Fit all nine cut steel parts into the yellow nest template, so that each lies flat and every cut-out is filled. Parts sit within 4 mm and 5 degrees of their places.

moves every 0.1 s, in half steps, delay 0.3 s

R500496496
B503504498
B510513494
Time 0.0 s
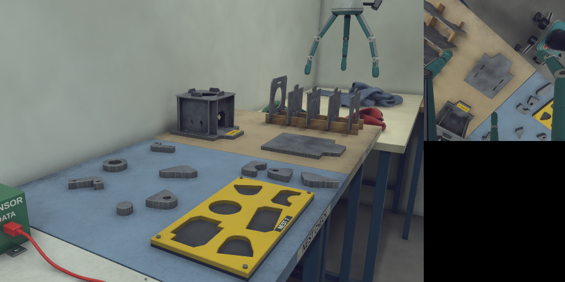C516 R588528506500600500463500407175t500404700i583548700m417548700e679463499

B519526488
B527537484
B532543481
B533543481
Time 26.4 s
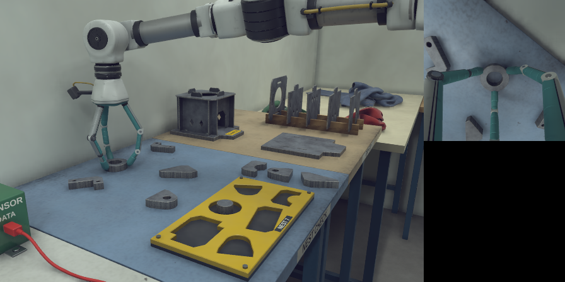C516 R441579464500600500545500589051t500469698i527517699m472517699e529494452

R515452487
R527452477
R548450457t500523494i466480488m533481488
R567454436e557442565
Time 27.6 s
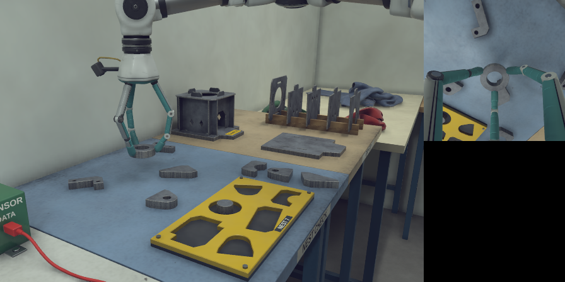C516 R464564443499600501545500589051t500469698i527517699m472517699e548475471

R618514388
R615516392
R605520402
R588522419
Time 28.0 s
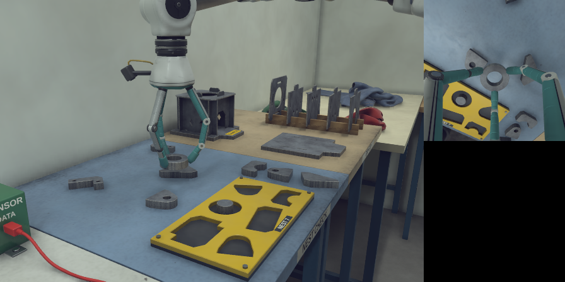C516 R483564426499600501545500589051t500469698i527517699m472517699e554471475

R567526438
R546526458
R527518475
hold
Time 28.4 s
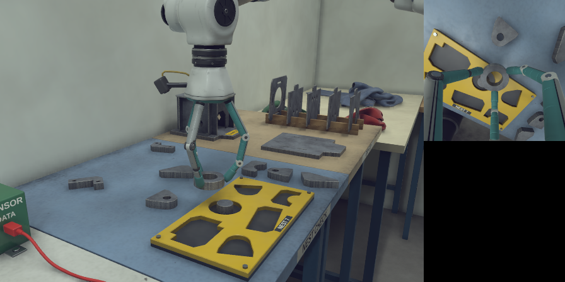C516 R501569409500600501545500589051t500469698i527517699m472517699e554470475

hold
R502498496
hold
hold
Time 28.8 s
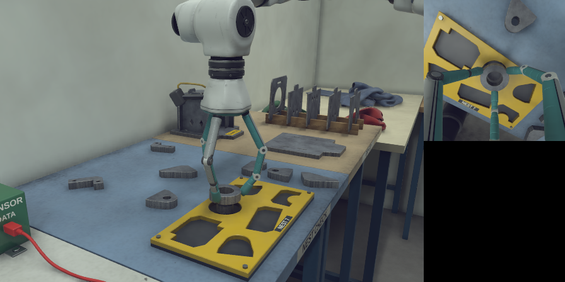C516 R506572405500600500545500589051t500469698i527517699m472517699e553471474

hold
hold
R500498498
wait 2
R498500496
R498504496
R498510496
R500512498
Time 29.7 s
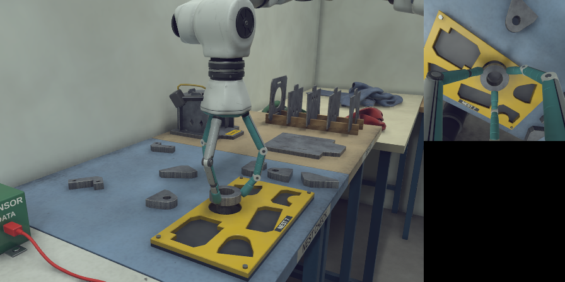C516 R506572405500600500545500589051t500469698i527517699m472517699e553472474

R502514498
R502512498e500504500
R502512498e500502500
R500508498i466480487m534482488
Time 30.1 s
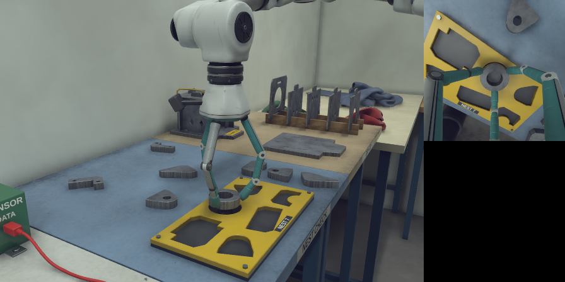C516 R505574405500600500545500589051t500469698i527517699m472517699e552473474

hold
R500500498
hold
hold
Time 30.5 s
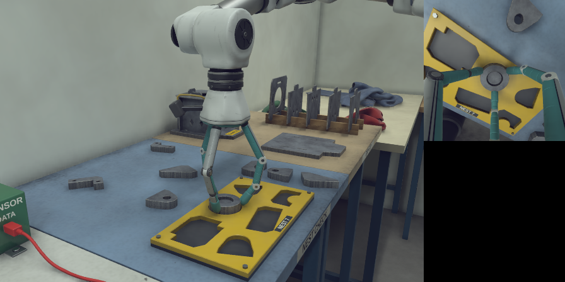C516 R505576405500600500545500589051t500469698i527517699m472517699e551473474

Rt500492500i516509502m490506500
Rt500488500m488507500
Rt500487500i516509501m488507500
R502500496t500495501i516509500m495502500
Rt500502501i516509499m502498500
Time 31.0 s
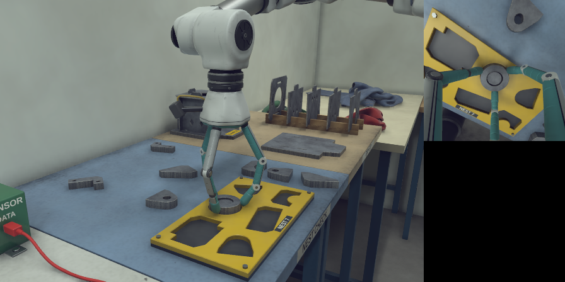C516 R505577405500600500545500589068t500462698i537522701m466521699e551473474

Rt500504501i514508499m504497501
Rm504497500
Ri503501499
hold
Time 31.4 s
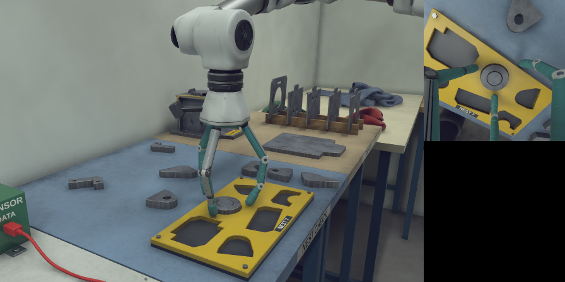C516 R505577405500600500545500589087t500459699i555533700m462522699e551473474

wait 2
R500486498
R500474500500502500500
R495462510500510500500
R489456527500522500500
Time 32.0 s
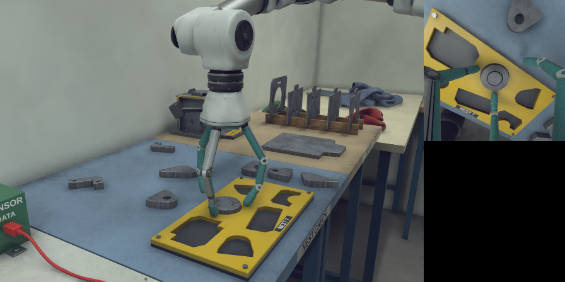C516 R505577405500600500545500589087t500460699i560535699m465520699e551473474

R478456549500540500500
R468456572500558500500
R457460596500576500500
R450464615500592500500e549488527
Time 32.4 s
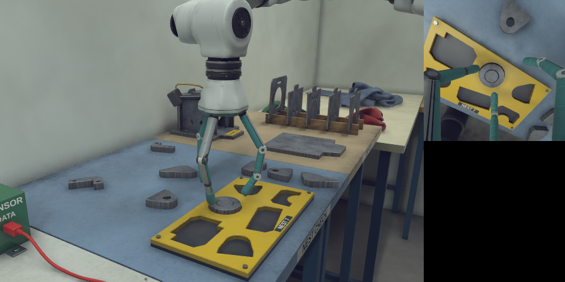C516 R504571407500600500551500586087t500460699i560535699m465520699e553471475

R444472627500600500500
R443476633502604500500
R443480633502606500500
R443484633502606500500
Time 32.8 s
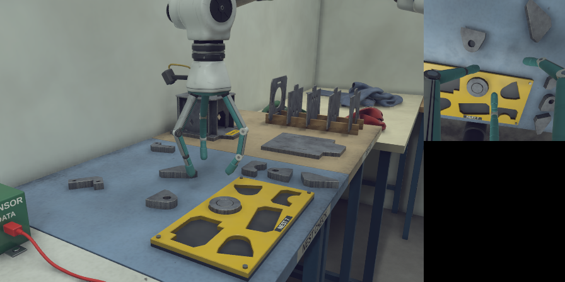C516 R497565423500600499582500557087t500460699i560535699m465520699e561469479

R443492633502606500500
R443500633502606500500e500508502
R443506633502606500500
R441510633502604502500
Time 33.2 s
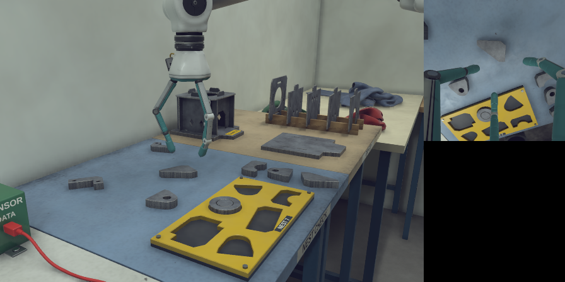C516 R486562448500600499600500494087t500460699i560535699m465520699e566469482

R443512633502604502500
R443514633502604502500
R443516633502606500500
R443518629502604500500
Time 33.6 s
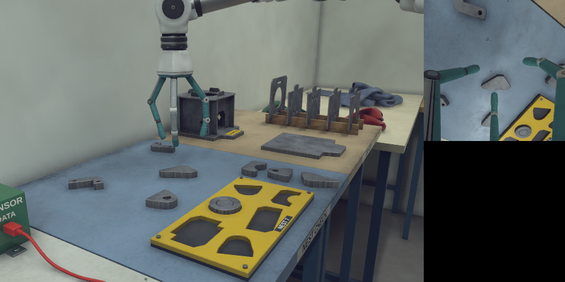C516 R477564470501600499579499439087t500460699i560535699m465520699e563472481

R450520615502592500500
R457522596502578502500
R470524572504558502500
R480524549504540502500
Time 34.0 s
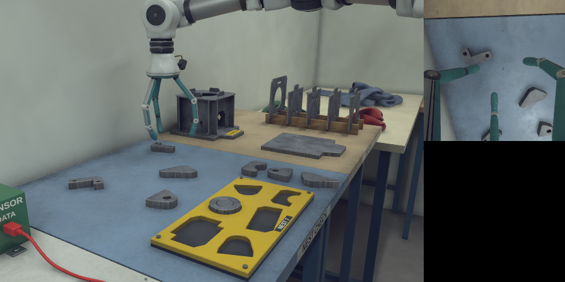C516 R467567491501600499533498406087t500460699i560535699m465520699e554479476

R489518527502522502500
hold
hold
R502498498502502500500
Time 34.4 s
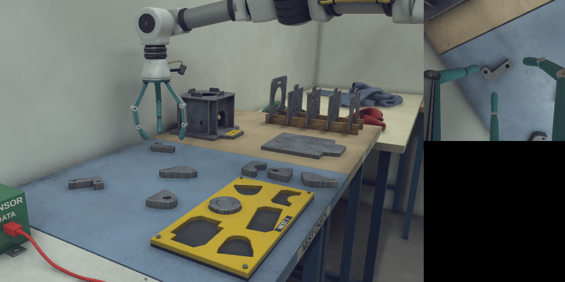C516 R463572501500600499506499400087t500460699i560535699m465520699e547485472

hold
hold
hold
R504504496500498500500
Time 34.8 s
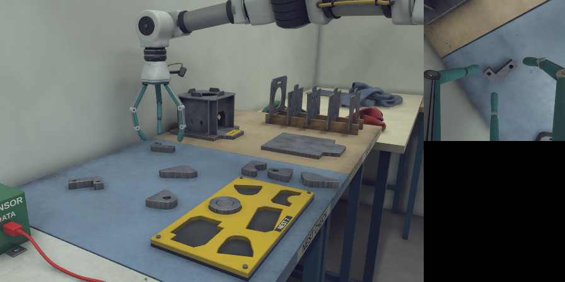C516 R462572502500600500505500400087t500460699i560535699m465520699e546486471

R504514494
R504524494
R504530494
R504528496
R504522496
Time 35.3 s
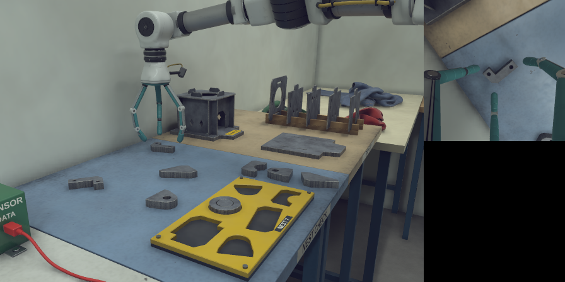C516 R462574501500600500505500400087t500460699i560535699m465520699e546487471

hold
hold
R502498496
R502498496
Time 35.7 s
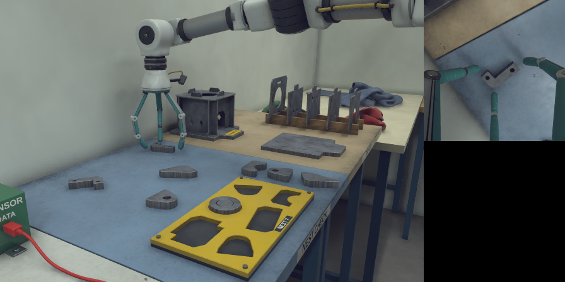C516 R463579501500600500505500400087t500460699i560535699m465520699e546490471

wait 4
R504496496
hold
hold
R504496496
hold
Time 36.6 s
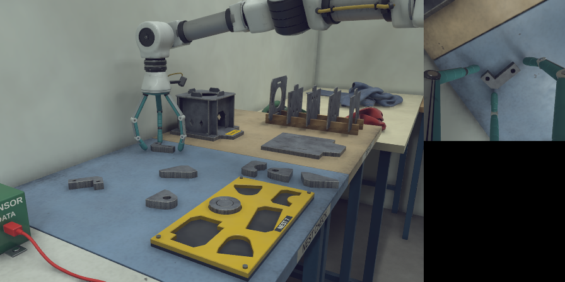C516 R463579501500600500505500400087t500460699i560535699m465520699e546490471

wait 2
Rt500511500i487492500m510494500
hold
Rt500511500i490494500m510494500
Rt500509500m506497500
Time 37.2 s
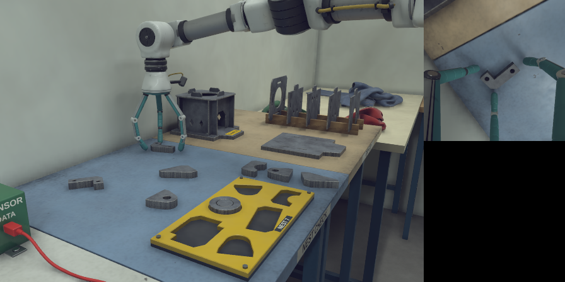C516 R463579501500600500505500400086t500461700i559534699m465520699e546490471

Rt500506500i498499500m505497500
Rt500507500i496498501m508496500
Rt500509499i495498501m511493499
Rt500511498i493497500m512492498
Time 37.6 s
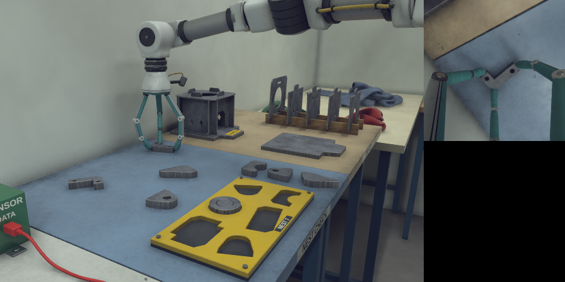C516 R463579501500600500505500400060t500475700i548528699m476514700e546490471

Rt500512496i491496499m513490496
Rt500512496i490495499m512489496
Rt500512496i489495499m512487496
hold
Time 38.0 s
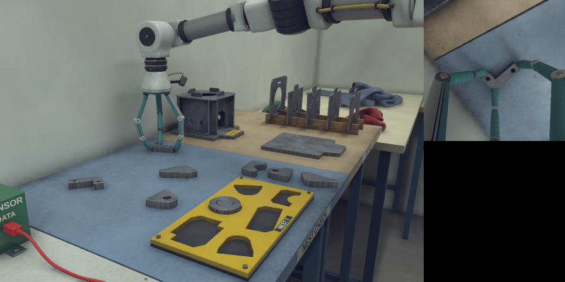C516 R463579501500600500505500400058t500477701i548528700m477515701e546489471

hold
R502490496
R502480496
R502468496
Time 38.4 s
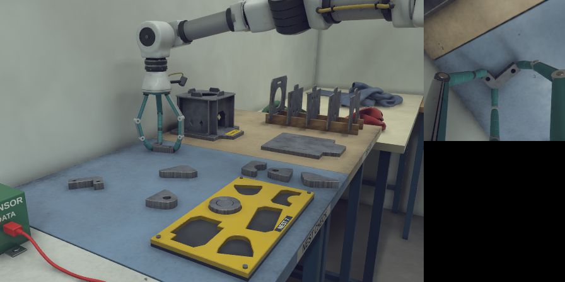C516 R463579501500600500505500400058t500477700i548528700m476514701e546490471

R504456494500498500500
R509452484500494500500
R518450467500488500500
R529450442500480500500
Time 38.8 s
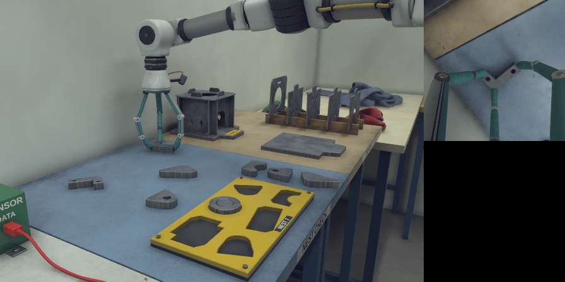C516 R463576501500600500505500400058t500477700i547529700m476514701e547487472

R542452420500472500500e558444535
R554458391500462500500e564440537
R564464373500456500500e564446533
R571468360500450500500e559450527
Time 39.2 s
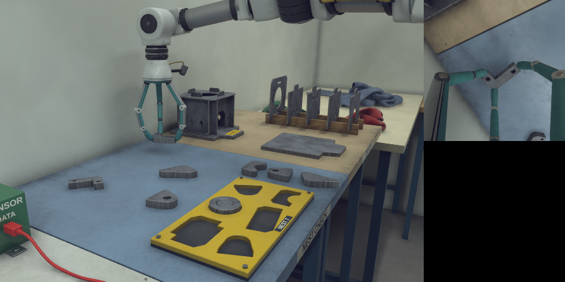C516 R465569496500600500513500401058t500477700i547529700m476514701e554480476

R573472354498448500500
R575478354498448498500
R573486354498448498500
R573490354498448498500
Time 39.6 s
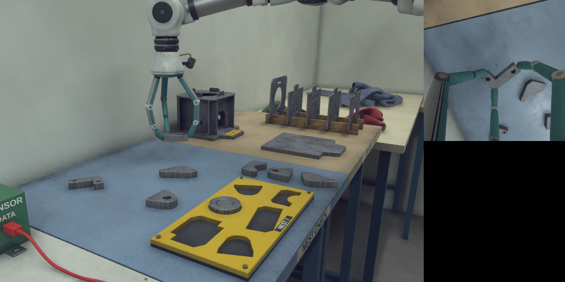C516 R475564476499600501537501407058t500477700i547529700m476514701e564470481

R573494354498448498500
R573500354498448498500e500488496
R573504356500448498500e489486491
R573508356500448498500e481488487
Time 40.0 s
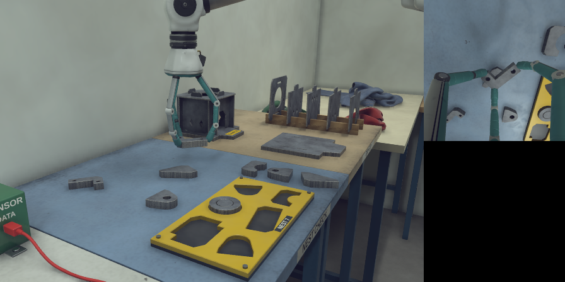C516 R487562453499600500562501421058t500477700i547529700m476514701e568466483

R573508354500448500500e473490483
R573510356498448500500e465494478
R575512356498448498500e452492468
R573516356498448498500
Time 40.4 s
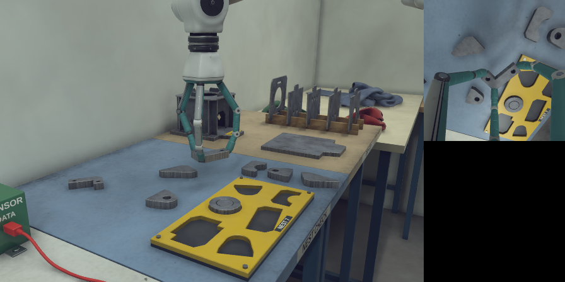C516 R498563430500600501582501443058t500477700i547529700m476514701e565463480

R573518358500450498500
R566520372498454500500
R555522393498462500500
R542524420498472500500
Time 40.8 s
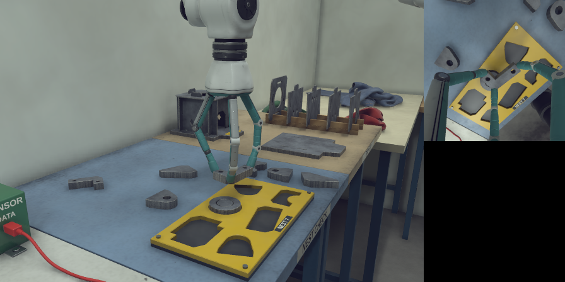C516 R508565410500600500594500465058t500477700i547529700m476514701e559462476

R529526444500480498500
R516520467
hold
hold
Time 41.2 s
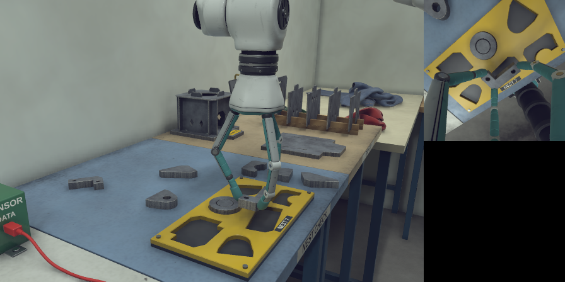C516 R518569392500600500599500488058t500477700i547529700m476514701e548463468

hold
hold
hold
hold
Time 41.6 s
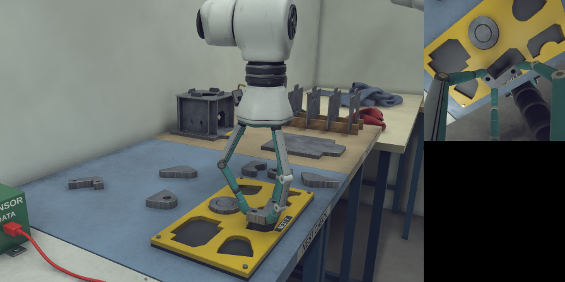C516 R520572388500600500600500493058t500477700i547529700m476514701e545464465

R500498498
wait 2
R500500500500498500500
R500504500500496500500
R500510500
R502512498
R502512498
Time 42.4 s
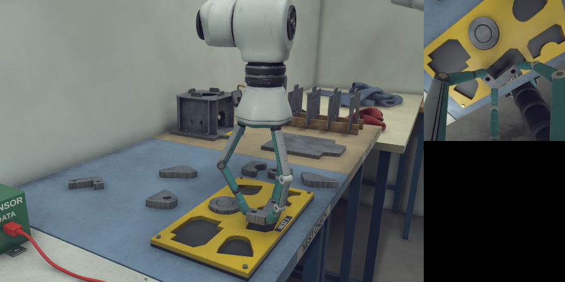C516 R519573388500600500600500493058t500477700i547529700m476514701e545465465

R502512496
R500510496
R500508496
R500504498
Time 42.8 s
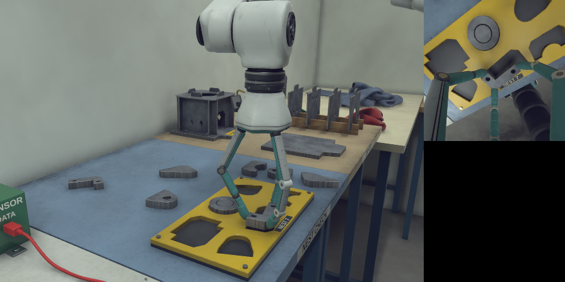C516 R520575389501600500600499494058t500477700i547529700m476514701e544466465

hold
hold
hold
Rt500489500i510506500m495503500
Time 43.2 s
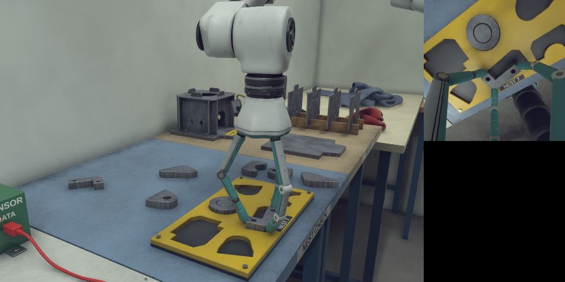C516 R520577389500600500600500494058t500477699i547529700m476514701e544467465

Rt500490500i515508499m491505500
Rt500490500i516509499m489506500
R502500496t500493500i504502500m496502500
Rt500498500i496497500m502499499
Rt500501500i494496500m504497498
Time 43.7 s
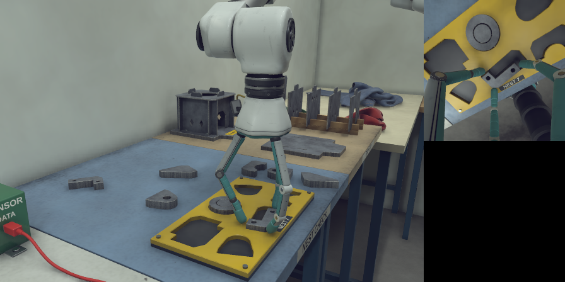C516 R519576389500600500600500494077t500468699i559535699m470518701e544467465

Ri497497500m503498499
hold
R500498498t500501500m501500500
hold
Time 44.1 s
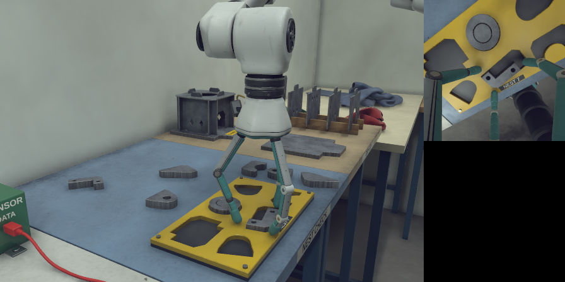C516 R520577388500600500600500494079t500465699i557534699m469518700e544467465

hold
R502486498
R500474498e510482503
R488462505500492502500
R471458516500484502500
R446456531500470500500
R422458544500456500500
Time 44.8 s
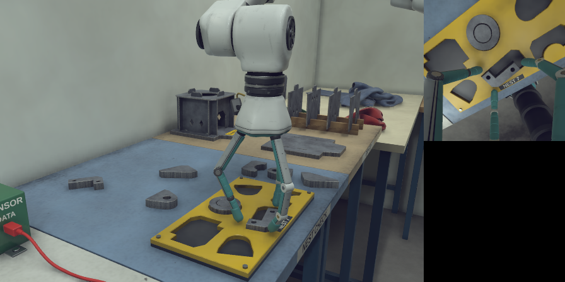C516 R519574388500600500600499494076t500467699i557533699m471517700e545465465

R397462557500442500500
R377466568500432500500
R366472577500426500500e500522508
R360478581500422502500e490524499
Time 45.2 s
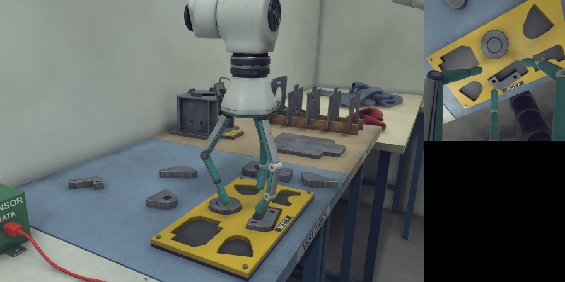C516 R512569393500600500600500508076t500467699i557533699m471517700e547464468

R360488581502420502500e480530491
R362500581502418502500e469536482
R360508579500418502500
R360514581500420502500
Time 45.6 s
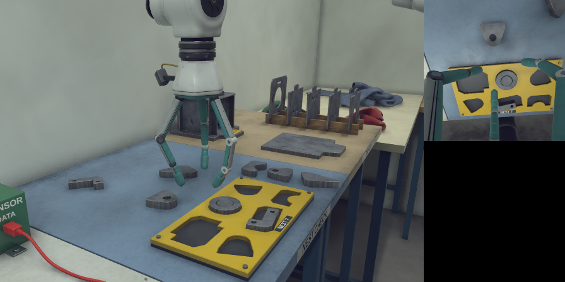C516 R488564406501600499586500550076t500467699i557533699m471517700e547468468

R358514581500420504500
R364518579502422504500
R377520570502430504500
R397524559502440502500
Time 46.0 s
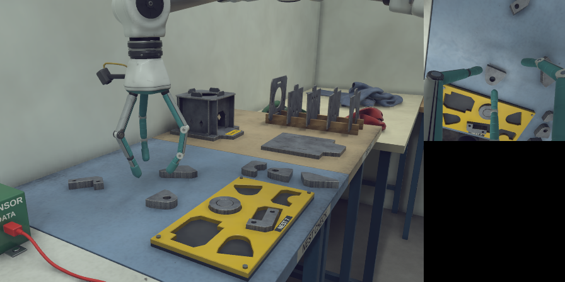C516 R466565420501600499556500583076t500467699i557533699m471517700e539476463

R424528544502454502500
R449528529502468502500
R471520514
hold
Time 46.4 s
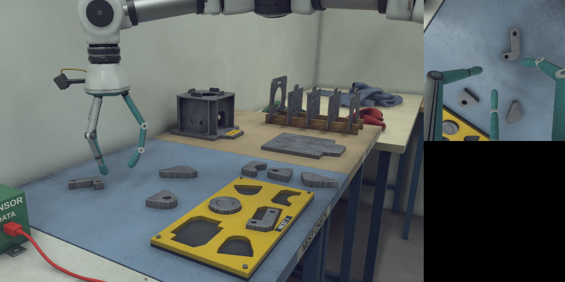C516 R446569431501600499521500598076t500467699i557533699m471517700e530484453

R496502500500496502500
hold
hold
hold
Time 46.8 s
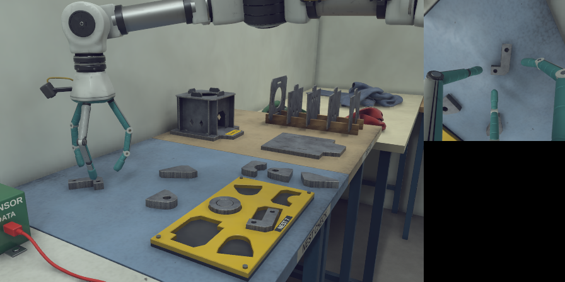C516 R441572434501600500511500599076t500467699i557533699m471517700e528487450

R500506496500502500500
R498514494
R498526494
R500530494502502500500
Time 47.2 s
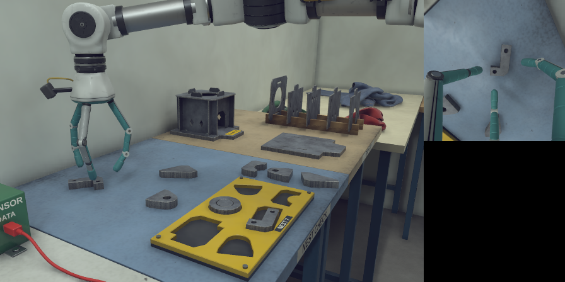C516 R440573434500600500510500599076t500467699i557533699m471517700e528487450

R500528496
R502522496
hold
hold
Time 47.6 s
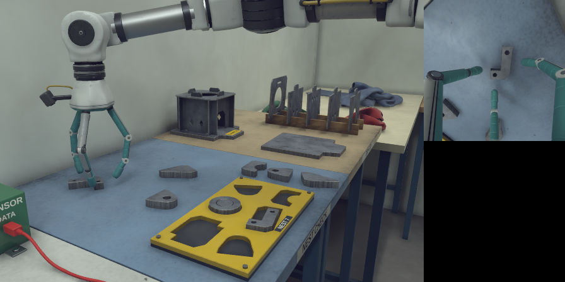C516 R440577434501600500512500599076t500467699i557533699m471517700e527490449

R502500498
hold
hold
Rt500508501i483490500m509495501
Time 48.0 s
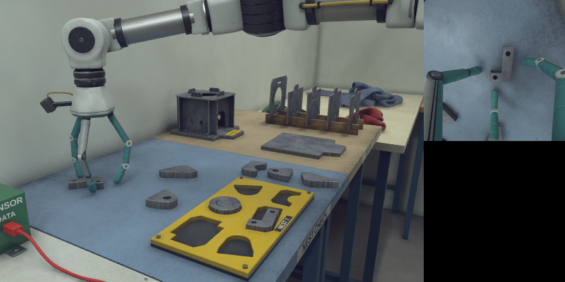C516 R440579434500600500512500599076t500467699i557533699m471517700e527491448

hold
Rt500509501i485491500m509494500
Rt500510500i492495500m511494499
Rt500511499m511494499
Rt500510499i494496500
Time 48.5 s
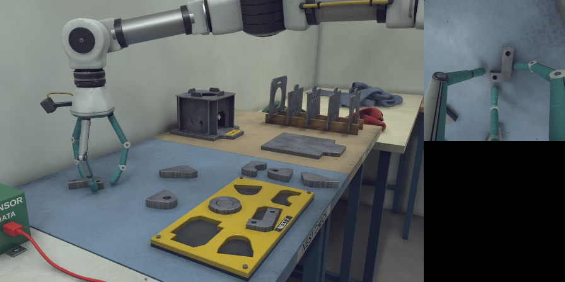C516 R440579434500600500512500599050t500475700i540523699m480512701e527491448

Rt500510499i492496500
Rt500512498i490494500m504496499
Rt500514497i488493499m506494498
Rt500515495i487490498m508492497
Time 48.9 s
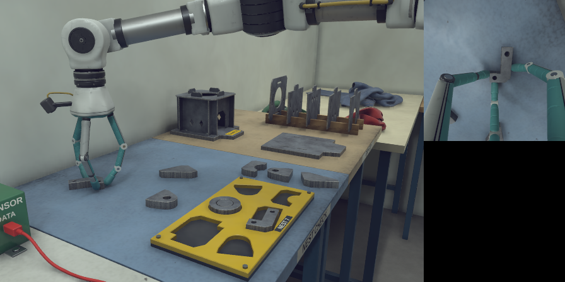C516 R440579434500600500512500599035t500485701i537522700m489508700e527491448

Rt500516494i486488498m510490496
Rt500515494i486487497m511488494
hold
hold
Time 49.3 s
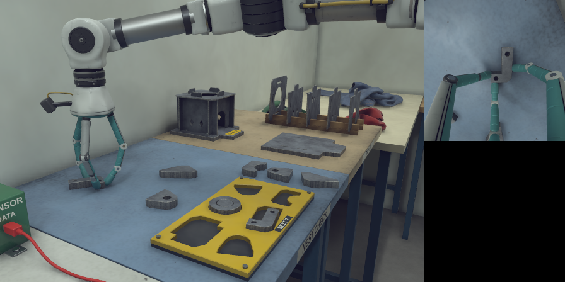C516 R440579434500600500512500599033t500488700i537523700m489508700e527491448

R502490498
R502480498
R502468498
R504458496
